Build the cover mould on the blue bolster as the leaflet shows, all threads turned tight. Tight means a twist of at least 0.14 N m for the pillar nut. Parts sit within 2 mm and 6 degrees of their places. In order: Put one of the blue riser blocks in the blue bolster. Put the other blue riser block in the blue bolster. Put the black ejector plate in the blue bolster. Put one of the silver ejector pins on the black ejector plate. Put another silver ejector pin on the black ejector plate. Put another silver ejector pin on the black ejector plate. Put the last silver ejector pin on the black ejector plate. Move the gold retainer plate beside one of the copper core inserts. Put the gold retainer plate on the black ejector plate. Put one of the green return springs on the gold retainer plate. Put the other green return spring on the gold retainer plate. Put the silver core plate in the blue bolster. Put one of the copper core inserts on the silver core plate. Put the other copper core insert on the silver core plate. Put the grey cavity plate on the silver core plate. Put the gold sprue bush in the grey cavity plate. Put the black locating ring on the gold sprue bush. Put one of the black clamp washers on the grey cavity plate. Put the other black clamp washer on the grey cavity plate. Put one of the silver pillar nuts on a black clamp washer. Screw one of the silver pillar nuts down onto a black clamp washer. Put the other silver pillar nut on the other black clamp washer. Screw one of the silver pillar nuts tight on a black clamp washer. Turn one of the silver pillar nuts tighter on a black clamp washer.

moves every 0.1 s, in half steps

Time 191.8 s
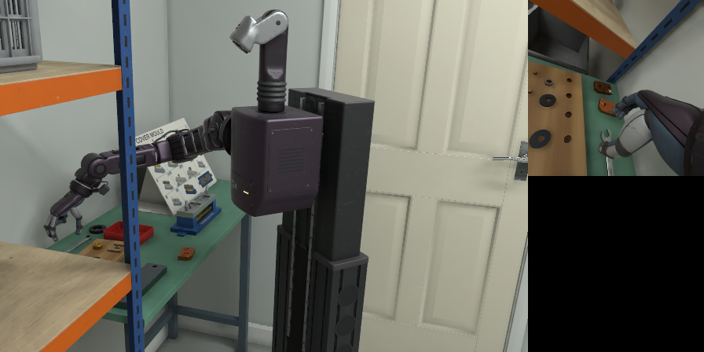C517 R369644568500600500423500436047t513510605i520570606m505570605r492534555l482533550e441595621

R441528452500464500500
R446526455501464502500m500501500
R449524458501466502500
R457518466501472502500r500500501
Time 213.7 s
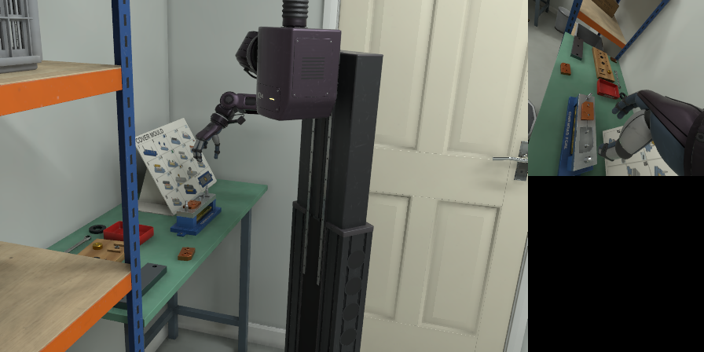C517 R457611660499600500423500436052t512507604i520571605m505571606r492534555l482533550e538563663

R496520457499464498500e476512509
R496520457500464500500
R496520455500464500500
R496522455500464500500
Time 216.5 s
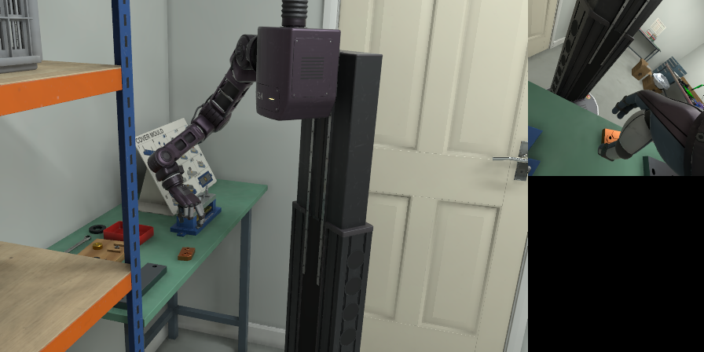C517 R451644599500600500586500450052t512507604i520571605m505571606r492534555l482533550e462575656

R498520457500464500500e461514444
R496520457500464500500e463512444
R497520459500466500500e465510443
R498518463500470500500e467504449
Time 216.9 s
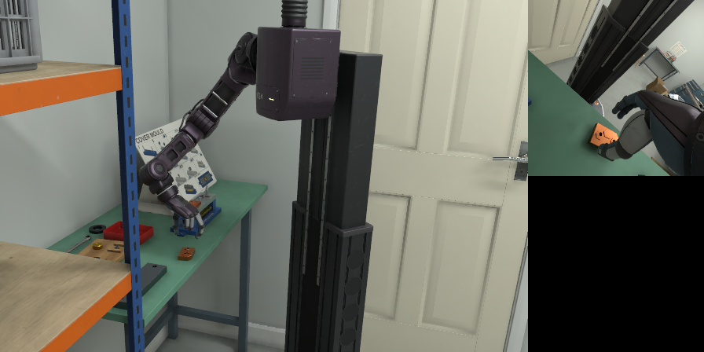C517 R450649589500600500598500479052t512507604i520571605m505571606r492534555l482533550e454578643

R499516473500476500500e476500459
R499512482500484500500e486500471
R502506491500492500500
hold
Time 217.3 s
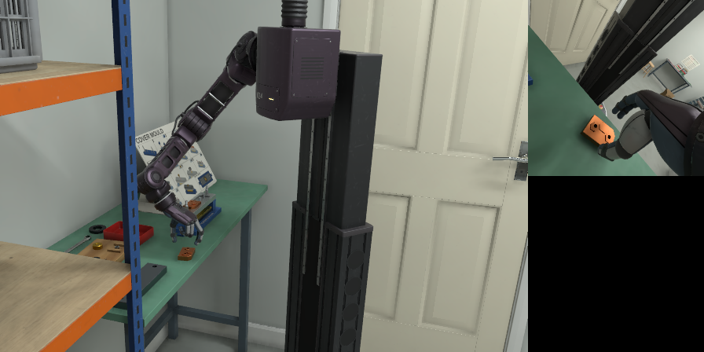C517 R450652585500600500600500491052t512507604i520571605m505571606r492534555l482533550e450578636

hold
hold
R501500498
R501504498
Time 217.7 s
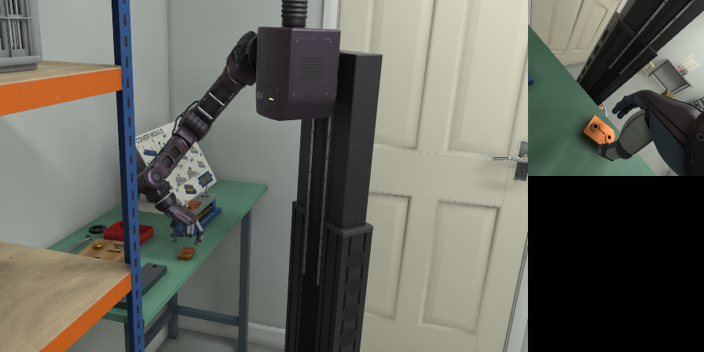C517 R450652585500600500600500492052t512507604i520571605m505571606r492534555l482533550e450578636

R501520498e496500493
R504536499e493502483
R502540499e495502481
R501534498e493500481
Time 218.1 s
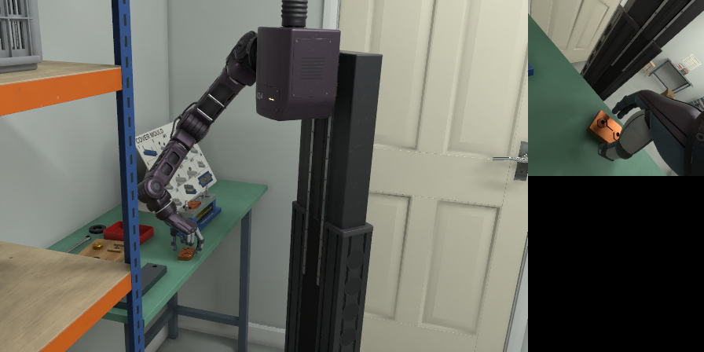C517 R450659585500600500600500492052t512507604i520571605m505571606r492534555l482533550e449579633

R501520498e495500489
Re499498498
hold
Rt500507500i500494500m500494500
R502500499t500513500i500488500m500488500
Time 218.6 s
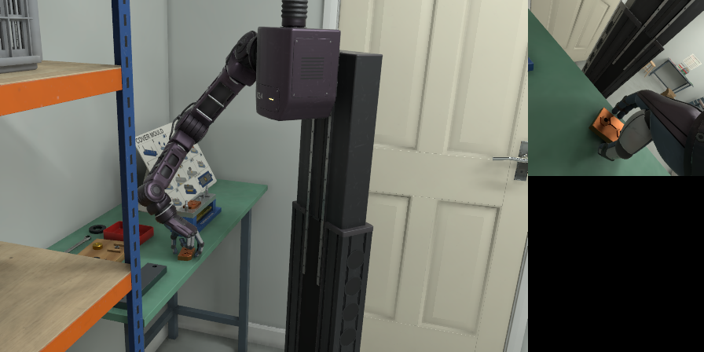C517 R450661584500600500600500492049t513508604i520570605m505570606r492534555l482533550e449579631

Rt500512500i500488500m500488500
Rt500503500i500499500m500498499
Rt501507499i500499499m500498498r500500499l500500498
Rt501515497i499495499m500495498r500500497
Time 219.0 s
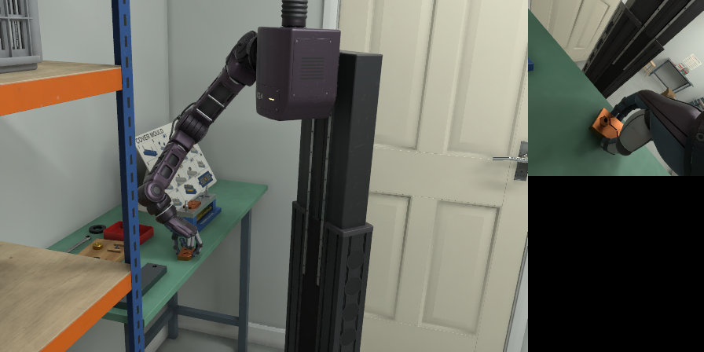C517 R450661584500600500600500492035t513516604i520563605m505563605r492534554l482533549e449579631

Rt501517497i499493499m500493498l501500498
Rt501518496i499490498m499490497r499500498l501501498
Rr499500498
Ri499490498r500500498l500500498
Rr500500498l500500498
hold
Rm500490498r500500498l500500498
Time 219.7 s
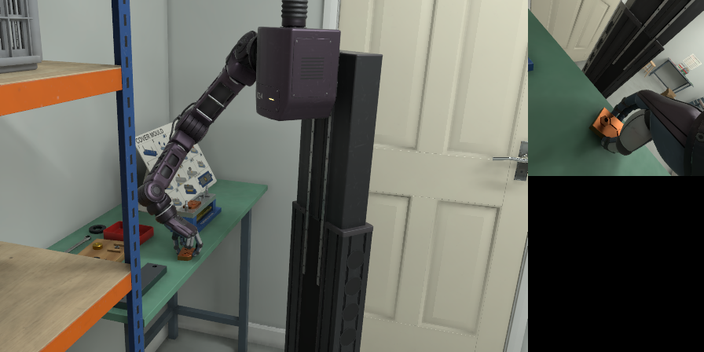C517 R450661584500600500600500492033t513517604i520563605m505563605r492534549l482534545e449579631

hold
R502500499
Rr500501499l500501499
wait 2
R502492499
R502484499499502502500r500501499e489486513
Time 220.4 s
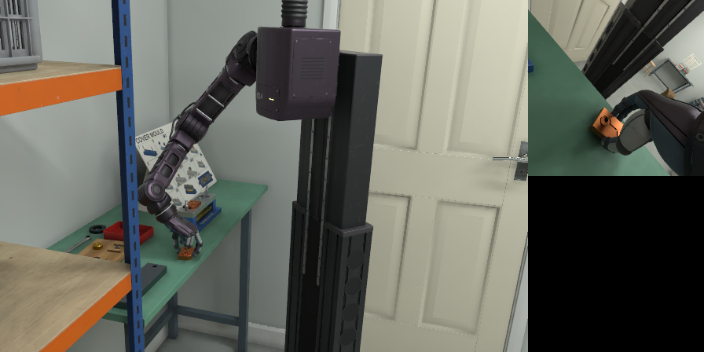C517 R450660585500600500600500491033t513517604i520563605m505562606r492535548l482535543e449579632

R502480506497508505500e487478527
R502482514496516507500e495478541
R503478520494526508500e506480557
R505476524494532508500e516482564
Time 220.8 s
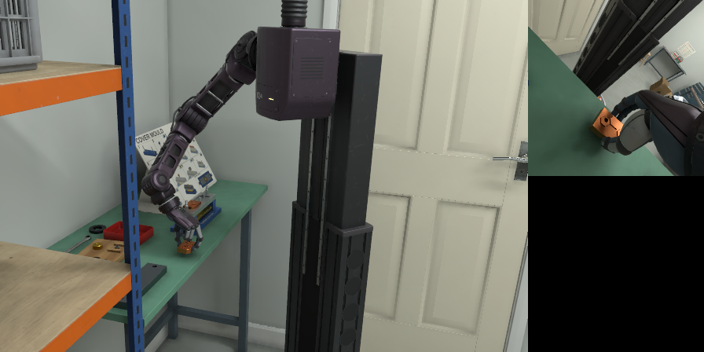C517 R450656588495600497597505477033t513517604i520563605m505562606r492536547l482535543e448574640

R504478528496534507500e520480565
R503478526496534507500
R503478526493534506500
R503478526493534506500
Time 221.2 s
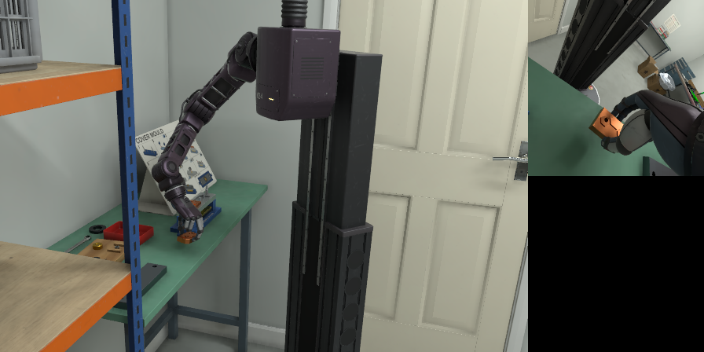C517 R451652594488599495587508452033t513517604i520563605m505562606r492536547l482535543e452569654

R503480526495534505500
R503480526495534505500
R503480526495534504500
R501480527495536504500
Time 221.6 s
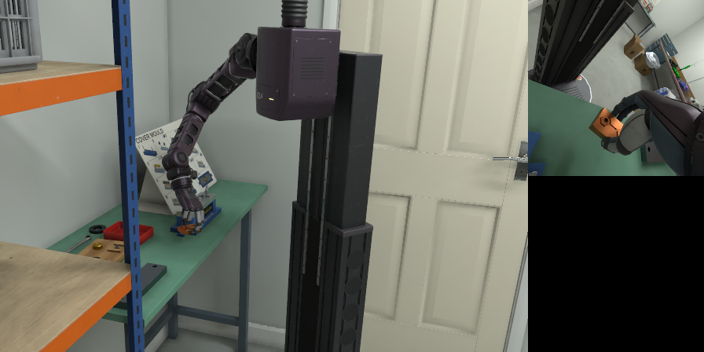C517 R451648600484599495571509430033t513517604i520563605m505562606r492536547l482535543e456562664

R503482526497536505500
R503482526497536505500
R503482526495534504500
R503480526495534504500
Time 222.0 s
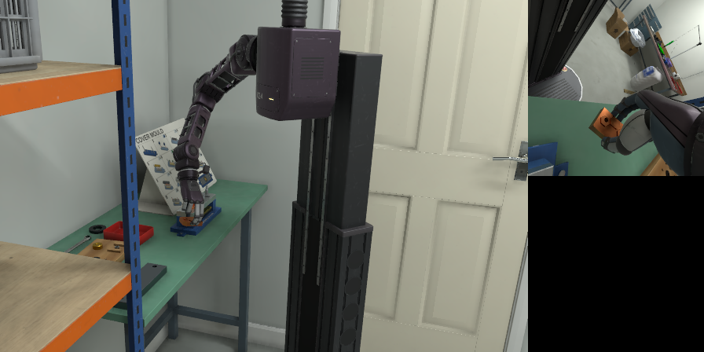C517 R451644607479598498550508414033t513517604i520563605m505562606r492536547l482535543e459554671

R501480527497534503500t500518495
R503482524497534503500
R503482524497536503500
R503480524496536501500
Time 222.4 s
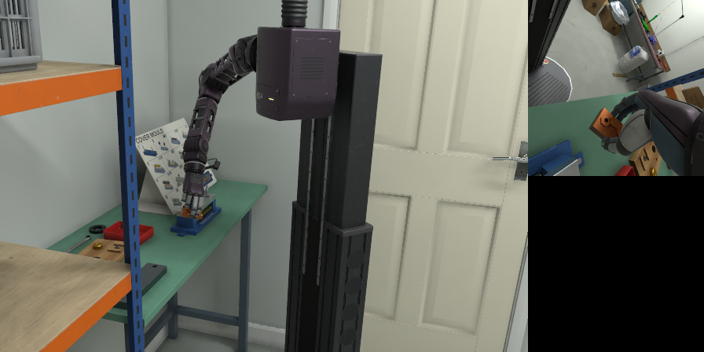C517 R451641612477597500528507404033t512517604i520562605m505562606r492536547l482535543e463547677

R505480524494534502500
R505480524495534504500
R503482524497536503500
R499482527496536501500
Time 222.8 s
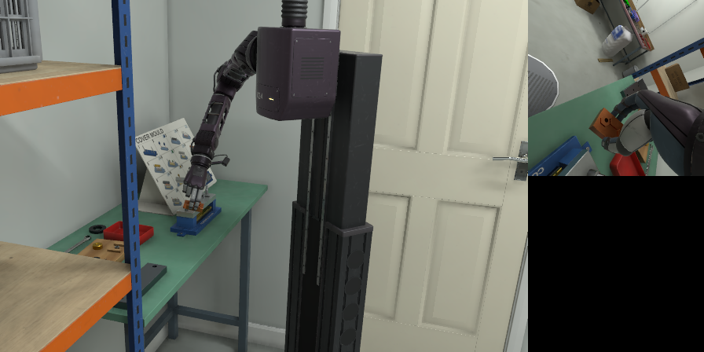C517 R452637618476597502502503400033t512517604i520562605m505562606r492536547l482535543e475545683

R499484527496536501500
R499488527499536502500
R499492527499536502500
R501494525496534501500
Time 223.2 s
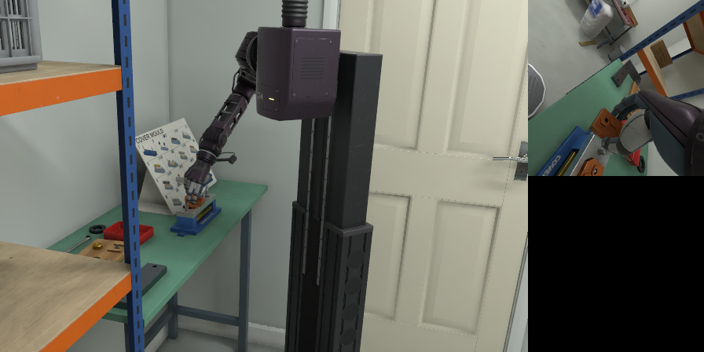C517 R452634625477597507472500404033t512517604i520562605m505562606r492536547l482535543e492546685

R501496525496534501500
R499496525496536501500
R501496525496536501500
R501498525496534501500
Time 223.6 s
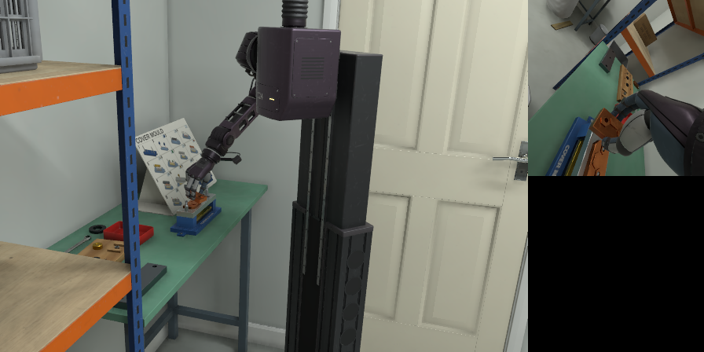C517 R452633631479597509447497415033t512517604i520562605m505562606r492536547l482535543e508549683

R501500525496534499500
R499502525494534500500
R499504525494536502500
R498504523496536499500
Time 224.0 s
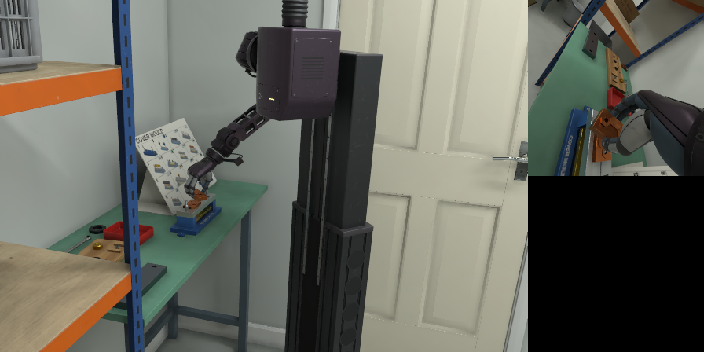C517 R452634638481598510427493432033t512517604i520562605m505562606r492536547l482535543e521553678

R500502523496534499500
R501502525496534499500
R499504525496536499500
R499504525494536500500
